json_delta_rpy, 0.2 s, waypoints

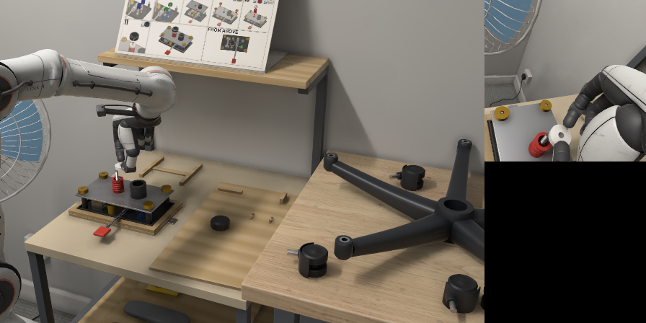R 578 59 123, -6 13 -99, 66 75 6, 11, tips 25 42 155, 25 88 158, 9 62 97, -14 58 85, -31 57 77. Base. Camera -494 -786 785, 81 39 -44, 43 -90 1

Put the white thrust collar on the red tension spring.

{"arm": {"position": {"x": -3.3, "y": 3.4, "z": -0.8}, "rotation": {"roll": 0.4, "pitch": -0.1, "yaw": 0.0}, "grip": 0.00, "thumb": {"thumb_x": 0.6, "thumb_y": 3.8, "thumb_z": -1.2}, "index": {"index_x": 0.6, "index_y": -3.9, "index_z": -1.6}, "middle": {"middle_x": 0.0, "middle_y": -0.1, "middle_z": -0.2}, "ring": {"ring_x": 0.6, "ring_y": 0.4, "ring_z": -0.4}, "little": {"little_x": 0.9, "little_y": 0.0, "little_z": 0.6}}}
